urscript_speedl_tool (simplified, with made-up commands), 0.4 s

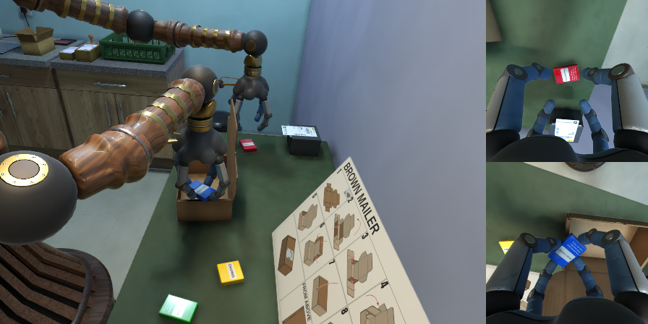R -79 537 676, 0 100 -1, 54 1 84, 41, tips 0 -30 179, 42 0 178, 0 30 178, -44 0 178. L 56 542 1089, 0 100 0, -78 0 63, 85, tips 0 52 179, 53 0 179, 0 -52 179, -53 0 179. Base. Camera 1453, 4 55 83, 100 -6 0

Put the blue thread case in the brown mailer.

right: speedl(in_tool([0.101, 0.143, 0.001, 0.01, 0.00, 0.25]), a=5)
right: rq_move(221)
right: set_thumb([0.000, 0.000, 0.000])
right: set_index([0.000, 0.000, 0.000])
right: set_middle([0.000, 0.000, 0.000])
right: set_ring([0.000, 0.000, 0.000])
left: speedl(in_tool([-0.002, 0.002, 0.001, 0.00, 0.00, 0.00]), a=5)
left: rq_move(144)
left: set_thumb([0.000, 0.000, 0.000])
left: set_index([0.000, 0.000, 0.000])
left: set_middle([0.000, 0.000, 0.000])
left: set_ring([0.000, 0.000, 0.000])
set_base([0.000, 0.000, 0.000])
